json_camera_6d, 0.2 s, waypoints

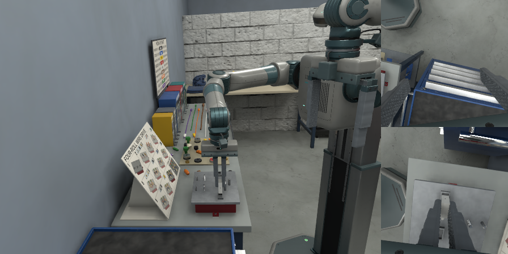R 112 210 1051, 6 94 33, -100 3 9, 13. L 327 9 640, 6 94 33, 30 30 -90, 128. Base. Camera 684, -5 -94 -33
{"right": {"position": [0.112, 0.210, 1.051], "rotation": [-0.075, 0.330, -0.941, -0.996, 0.029, 0.090], "gripper": 0.013}, "left": {"position": [0.327, 0.009, 0.640], "rotation": [0.951, -0.150, 0.271, 0.305, 0.298, -0.905], "gripper": 0.128}, "base": [0.000, 0.000, 0.000]}

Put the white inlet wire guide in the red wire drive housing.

{"right": {"position": [0.112, 0.217, 1.055], "rotation": [-0.076, 0.330, -0.941, -0.996, 0.028, 0.090], "gripper": 0.000}, "left": {"position": [0.327, 0.009, 0.640], "rotation": [0.951, -0.149, 0.272, 0.305, 0.297, -0.905], "gripper": 0.128}, "base": [0.000, 0.000, 0.000]}
